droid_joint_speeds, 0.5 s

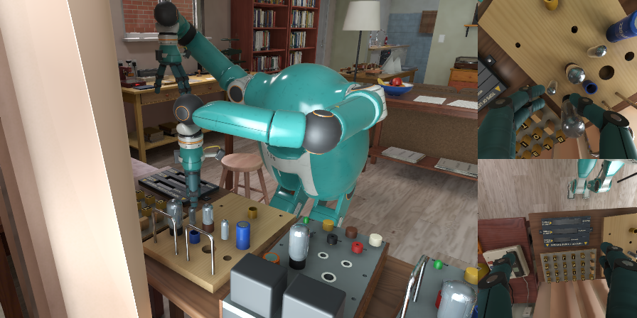R joints 18 128 37 111 133 -98 -46, 363 -299 321, 0 0 -100, 0 100 0, 126, tips 0 -75 146, 12 74 147, -12 74 147. L joints 110 34 -67 79 -90 95 118, 537 -6 107, -4 -3 -100, 64 76 -5, 37, tips 0 27 145, 12 -27 146, -12 -27 146. Torso joints 391. Base. Camera 1058 604 520, -70 -61 -36, -66 75 1

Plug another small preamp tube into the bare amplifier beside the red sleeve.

[0.00, 0.00, 0.00, 0.00, 0.00, 0.00, 0.00, 0.00, 0.000, 0.000, 0.000, 0.000, 0.000, 0.000, 0.000, 0.000, 0.000, -0.11, -0.08, -0.07, -0.03, -0.10, -0.13, -0.05, 0.70, 0.000, 0.000, 0.000, 0.000, 0.000, 0.000, 0.000, 0.000, 0.000, 0.000, 0.000, 0.000, 0.000]
